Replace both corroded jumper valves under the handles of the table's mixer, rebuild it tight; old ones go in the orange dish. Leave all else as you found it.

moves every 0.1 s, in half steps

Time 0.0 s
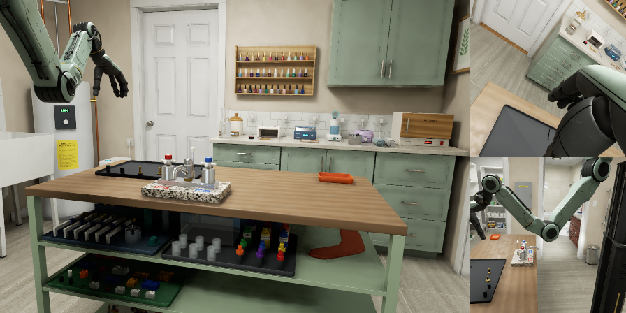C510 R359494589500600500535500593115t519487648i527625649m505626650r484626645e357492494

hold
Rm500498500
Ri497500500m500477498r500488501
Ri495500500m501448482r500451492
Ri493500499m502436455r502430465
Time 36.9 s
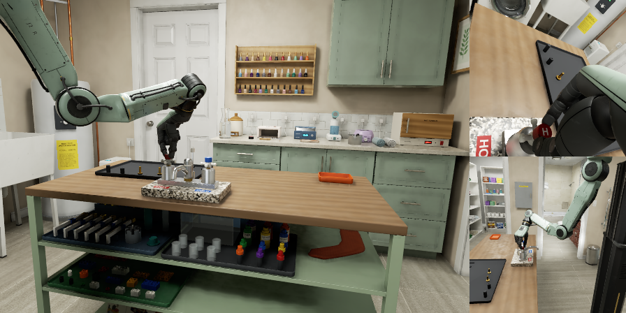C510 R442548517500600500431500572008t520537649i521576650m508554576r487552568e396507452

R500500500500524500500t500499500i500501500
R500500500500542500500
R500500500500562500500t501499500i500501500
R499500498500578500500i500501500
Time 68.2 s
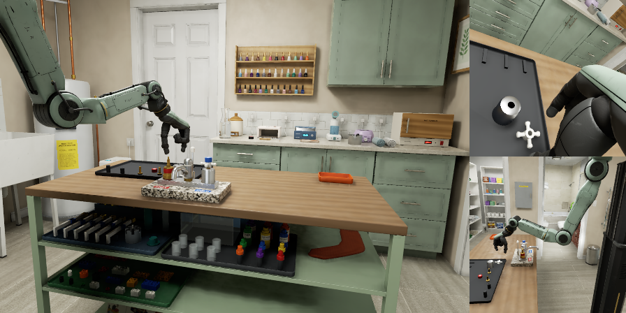C510 R440549555500600501572500570038t519517649i519596650m508553589r487548580e378510457

R508466395497538499500
R507470394497540499500
R505476395498538501500
R504484397497536502500
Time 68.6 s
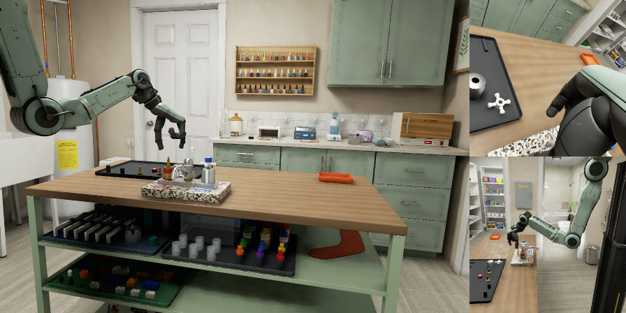C510 R441542532500600502589499547038t519517649i519596650m508553590r487548580e372514445

R505496411497532502500
R504514437497526499500
R504520463497516499500
R501514486
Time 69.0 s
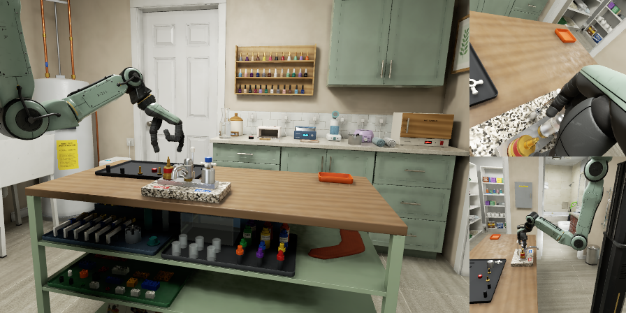C510 R442543517500600501596500529038t519517649i519596650m508553590r487548580e367515437

R501504497498502501500
hold
hold
R499524498t500503500i500496500
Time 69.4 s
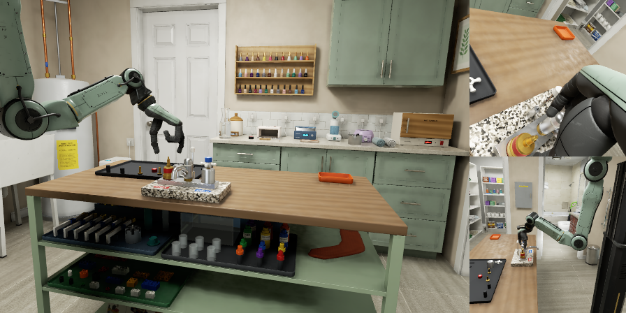C510 R442544517500600500596500528038t519517649i519596650m508553590r487548580e367515437

R501550497t500505500i500495500
R501566497i500495500
R500566500t500502500
R500552500t501508499i501491499m500500498r500500498
